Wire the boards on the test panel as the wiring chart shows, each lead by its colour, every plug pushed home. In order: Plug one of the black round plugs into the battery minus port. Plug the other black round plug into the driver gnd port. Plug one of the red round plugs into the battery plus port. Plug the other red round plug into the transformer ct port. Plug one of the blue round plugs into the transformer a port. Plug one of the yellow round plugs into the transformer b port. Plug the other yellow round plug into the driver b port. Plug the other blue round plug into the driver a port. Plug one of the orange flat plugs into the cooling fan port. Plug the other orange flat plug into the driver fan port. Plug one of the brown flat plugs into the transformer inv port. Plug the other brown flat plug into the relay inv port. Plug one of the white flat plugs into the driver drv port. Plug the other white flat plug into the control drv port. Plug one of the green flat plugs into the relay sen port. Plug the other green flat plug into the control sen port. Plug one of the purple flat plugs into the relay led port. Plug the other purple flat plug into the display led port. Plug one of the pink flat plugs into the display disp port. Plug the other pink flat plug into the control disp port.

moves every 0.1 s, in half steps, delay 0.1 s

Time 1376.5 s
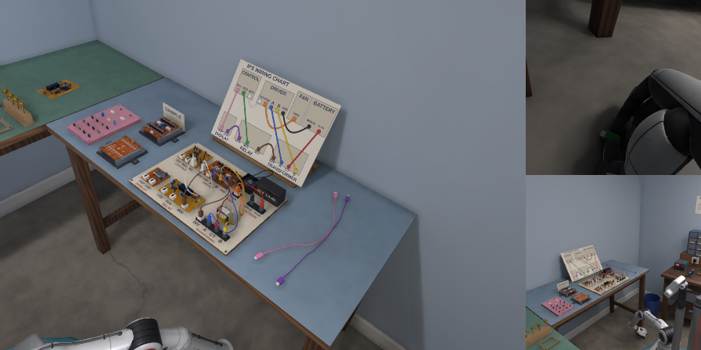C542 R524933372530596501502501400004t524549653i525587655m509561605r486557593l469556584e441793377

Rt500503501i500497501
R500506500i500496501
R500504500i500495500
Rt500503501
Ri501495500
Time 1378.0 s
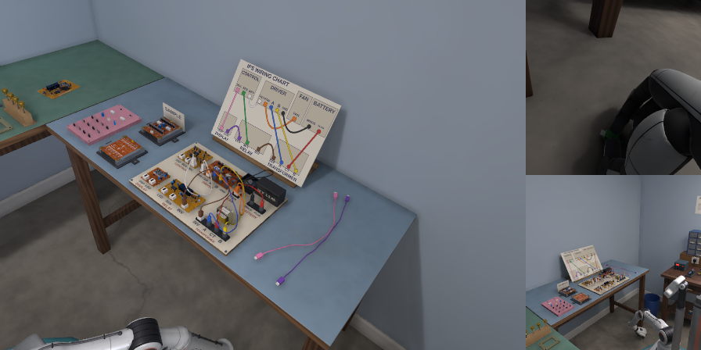C542 R525933372529596501502501400000t525553653i526582656m509562594r486558584l470558575e441793377

R497480500
R497460500t502509496i502490495m500502498r499502498l500501498
R493438498t501508497i501492496m500502498
R489420499t501507497i501493496r499502499
R480406498500494503500t501508497i501492496r500502499
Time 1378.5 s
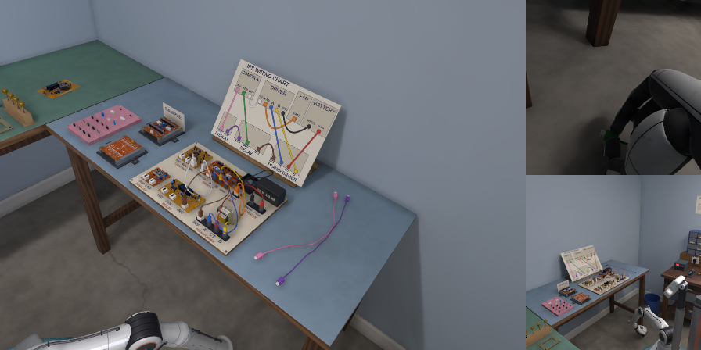C542 R523921372530595502502501400000t524553654i526582656m509564589r486560580l469560572e441779378

R471398496498488507500t502509496i502490495
R458396493496480508500t502511495i502489494
R450400492496476511500
R444404491496474511500t501512495i502488494
R444408491496474511500
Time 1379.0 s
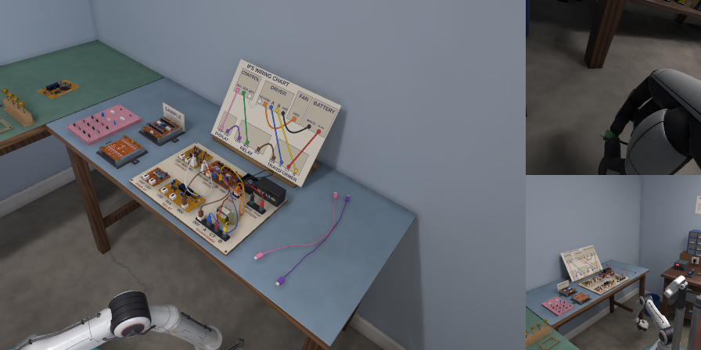C542 R513897370524597504519499402000t525553654i526582656m509564589r486561579l469560572e436753376

R442408493497474513500
R442408493497474513500
R444410494496476511500
R442408495494474512500
R444412501494472512500
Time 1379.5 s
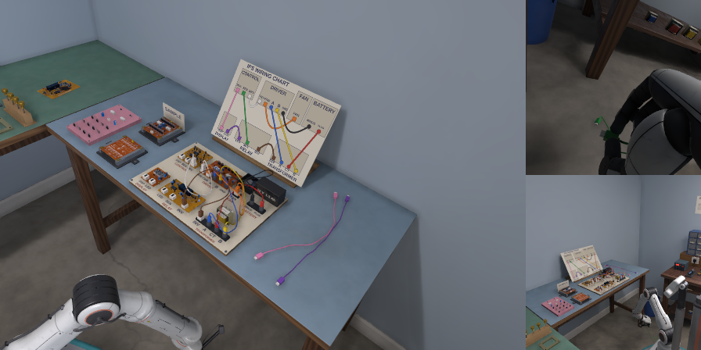C542 R496872369513599506542499409000t524553654i526582656m509564589r486561579l469560572e421725370

R448414509493472511500
R450422515489470512500
R452428521487468513500
R455432527484466513500
R456434528484466513500
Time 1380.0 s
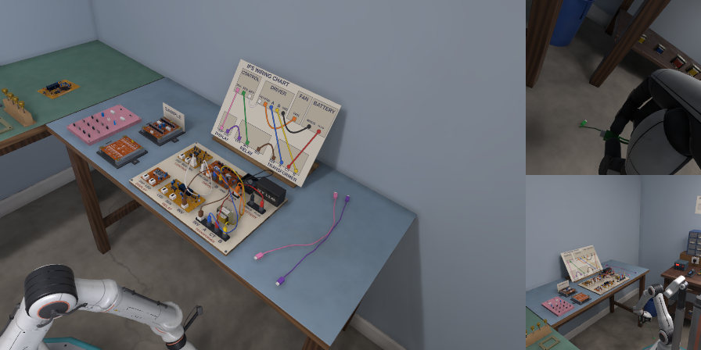C542 R482851372503600498566497425000t524553654i526582656m509564589r486561579l469560572e401707364

R456434531486468511500
R456436531486468511500
R456434531486466511500
R456434531486466511500
R457434533486466511500
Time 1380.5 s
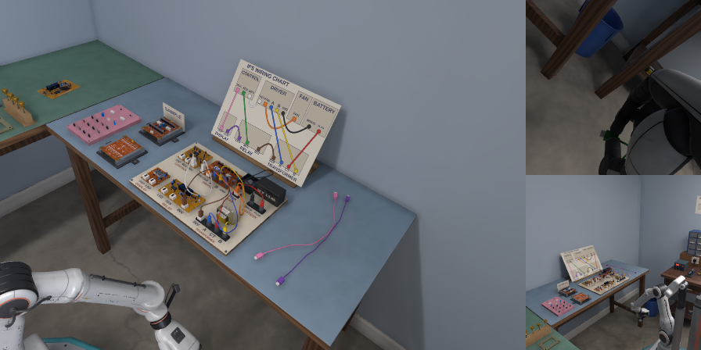C542 R469833379497599484587495451000t524553654i526582656m509564589r486561579l469560572e383698358

R457436533486466511500
R455436534486468511500
R454440535486468511500
R453444541484468508500
R453450541481468505500
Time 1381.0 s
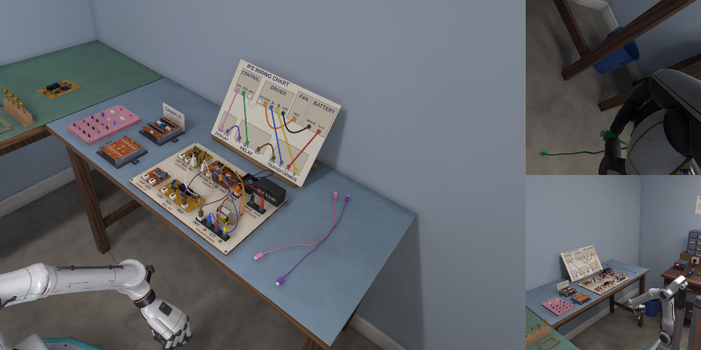C542 R457816387496595469598497480000t524553654i526582656m509564589r486561579l469560572e368695350

R454456542481468502500
R456460544479468499500
R456462544477470498500
R454464545479470496500
R455466547480470498500
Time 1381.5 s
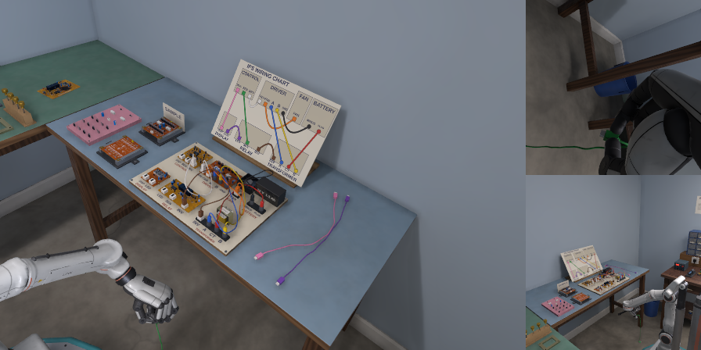C542 R445804397510587451599495511000t524553654i526582656m509564589r486561579l469560572e362694345

R454468545480470498500
R454468545479470496500
R454468545479470496500
R457468545480470498500
R459470541480472498500
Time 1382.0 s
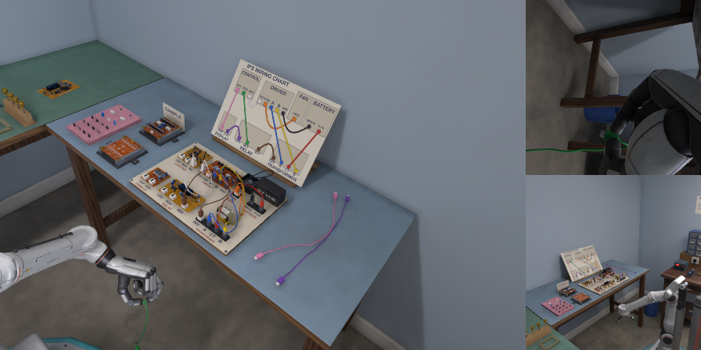C542 R433794410532574441590496543000t524553654i526582656m509564589r486561579l469560572e360694343

R475482526489484499500
R492494509496496501500
hold
Rt502508497i502491496
Rt502504498i501494497
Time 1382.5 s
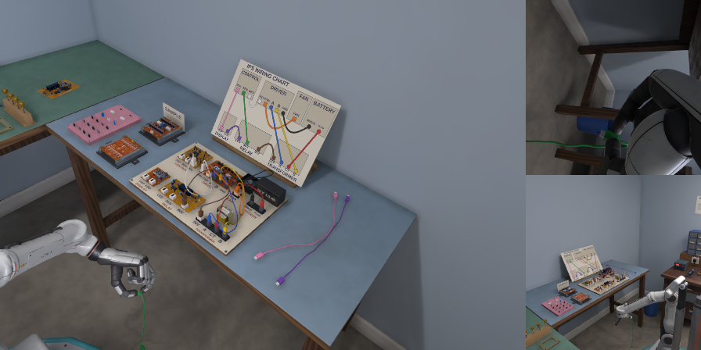C542 R430792413536570439587498549000t524553654i526582656m509564589r486561579l469560572e360694344

hold
R501500502t501505498
hold
R500500500
hold
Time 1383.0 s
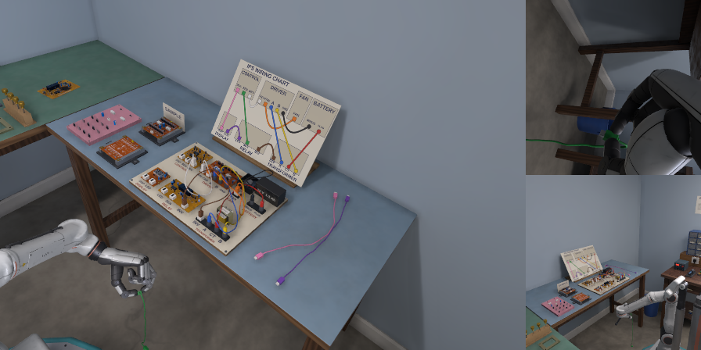C542 R430792413536570439587498549000t525552654i526582656m509564589r486561579l469560572e360694344

hold
hold
hold
R500498500
R500494500e500494500
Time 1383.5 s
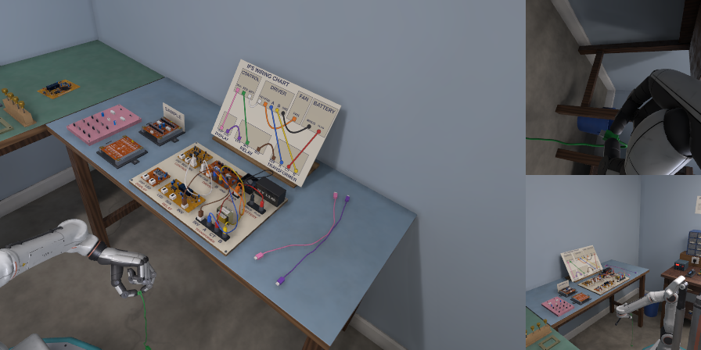C542 R430792413536570439587498549000t525552654i526582656m509564589r486561579l469560572e360694344

R500486500e500486500
R500478500e500478500
R502472499e500472500
R502468499e500466500
R499462498e500462500
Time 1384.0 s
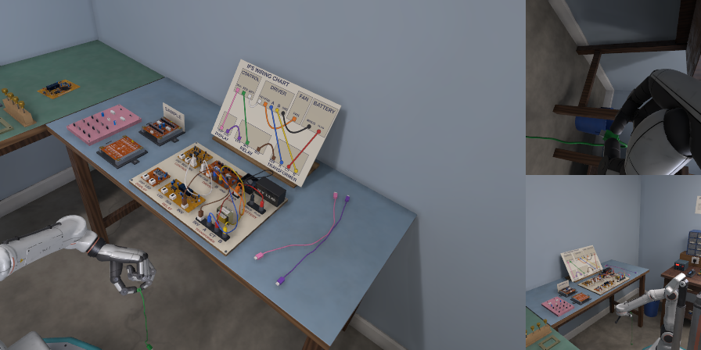C542 R430787413536570439587498549000t525552654i526582656m509564589r486561579l469560572e360690344

R499456498e500460497
R500450500e498460494
R502450499e498460494
R502458499e500460497
R500458500e500460500
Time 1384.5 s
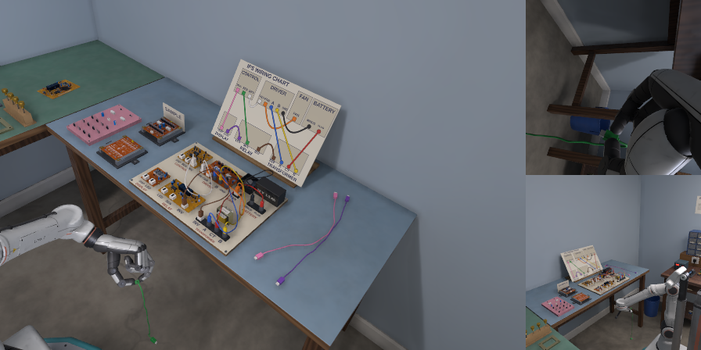C542 R430773413536571439587498549000t525552654i526582656m509564589r486561579l469560572e360677343

R500462500e500460500
R500460500e500460500
R500460497e500460500
R500460500e500460500
R500460500e500460500
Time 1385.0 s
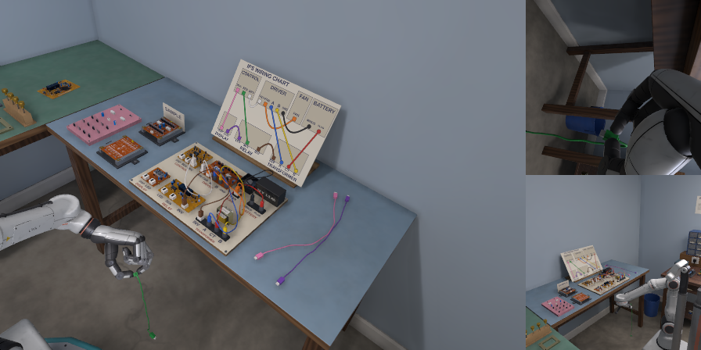C542 R430764413536570439587498549000t525552654i526582656m509564589r486561579l469560572e360668343

R500460500e500460500
R500460497e500460500
R500458497e499458498
R502458499e500458500
R500460500e500458500
